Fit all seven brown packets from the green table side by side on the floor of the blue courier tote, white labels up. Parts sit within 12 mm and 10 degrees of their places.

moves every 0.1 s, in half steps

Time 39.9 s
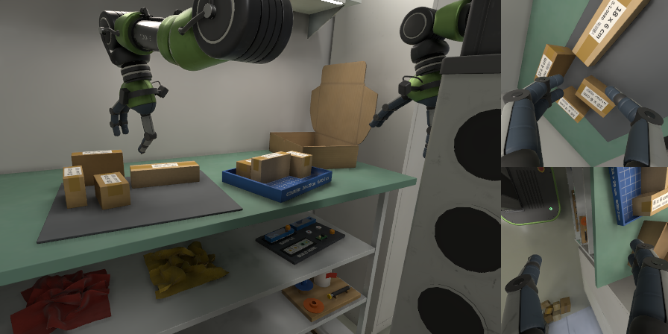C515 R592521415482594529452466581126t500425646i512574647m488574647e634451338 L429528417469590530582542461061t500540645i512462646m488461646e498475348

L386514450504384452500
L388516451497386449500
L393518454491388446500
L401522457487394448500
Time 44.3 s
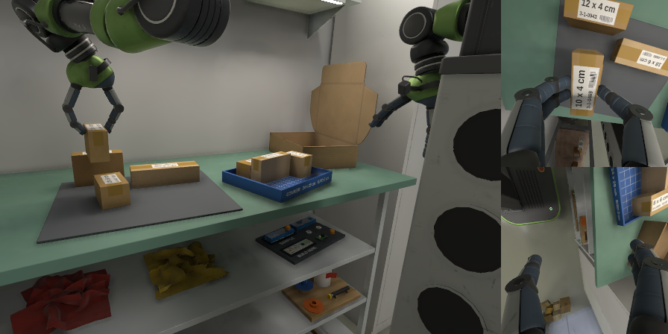C515 R592521415483594529452466581126t500425646i512574647m488574647e634451338 L417520411495600504583502556035t500526645i512474647m488474646e479470356

L653490563495488491500
L653498563495488491500
L653500561497488494500
L653500561499488496500
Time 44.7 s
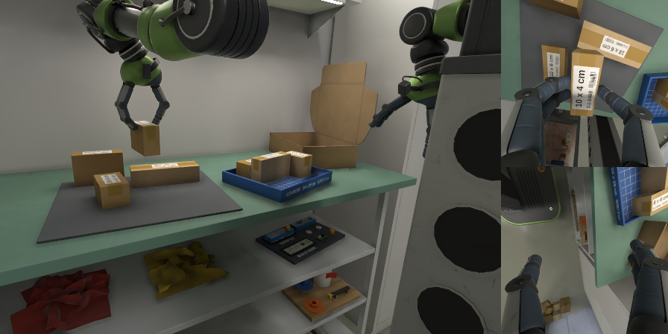C515 R592521415483594529452466581126t500425646i512574647m488574647e634451338 L441519421499600501579501561035t500526645i512474647m488474646e492474353

L655500561500488498500
L655500561500486498500
L656500559500486498500
L653500561502488498500
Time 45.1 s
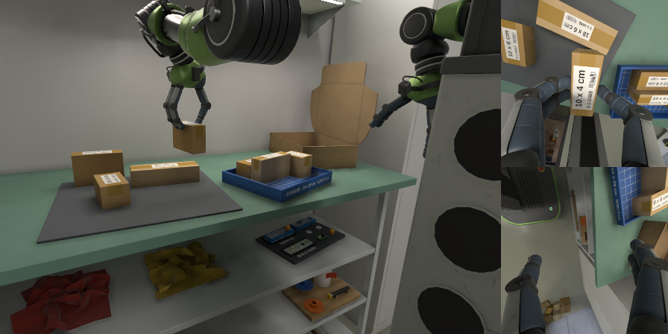C515 R592521415483594529452466581126t500425646i512574647m488574647e634451338 L466519431499600499574501567035t500526645i512474647m488474646e501476349

L651502560502488498500
L647504560502488500500
L630510552502490498500
L604516540502492498500
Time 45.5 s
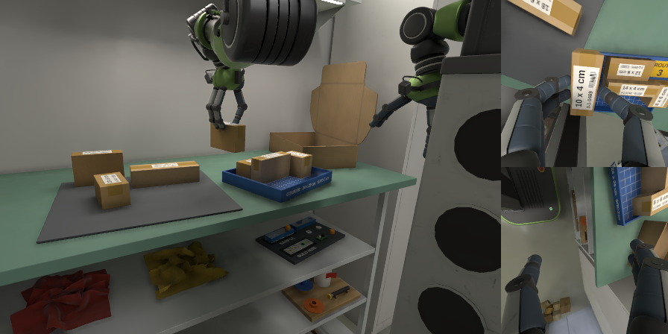C515 R592521415483594529452466581126t500425646i512574647m488574647e634451338 L490520440499600500570501572035t500526645i512474647m488474646e505476347

L569516525
L539512513
hold
hold
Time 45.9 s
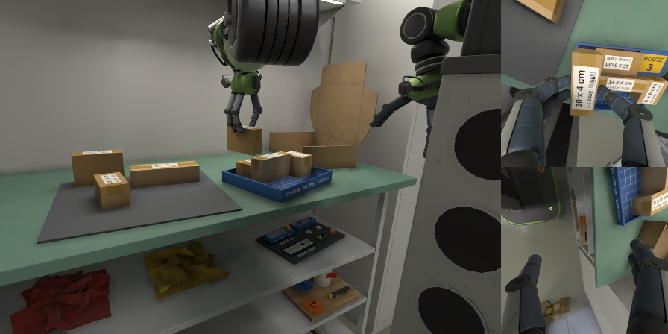C515 R592521415482594529452466581126t500425646i512574647m488574647e634451338 L499522444500600500568500573035t500526645i512474647m488474646e506476347

hold
hold
L498514498500500502500
L496530497
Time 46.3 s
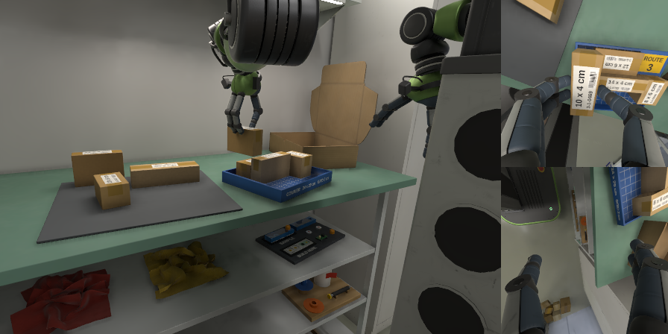C515 R592521415482594529452466581126t500425646i512574647m488574647e634451338 L499523444500600500568500573035t500526645i512474647m488474646e506476347

L496546497
L499554496
L500558498
L504560501
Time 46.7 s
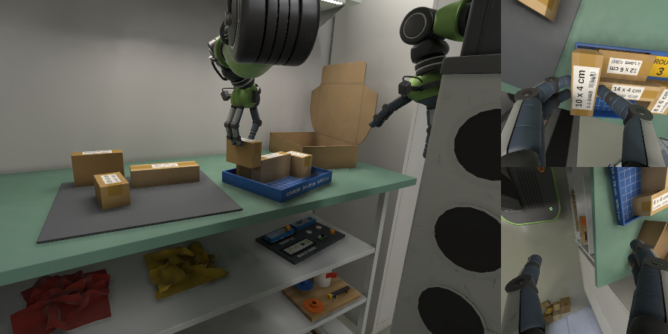C515 R592521415482594529452466581126t500425646i512574647m488574647e634451338 L498532443499600500568501573035t500526645i512474647m488474646e506476347

L504560503
L504556503
L500550502
L496542499
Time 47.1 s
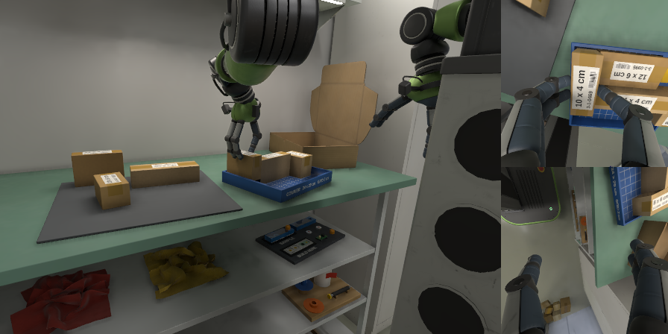C515 R592521415482594529452466581126t500425646i512574647m488574647e634451338 L499541444499600500568501573035t500526645i512474647m488474646e506476347

L494534499
L496526499
hold
hold
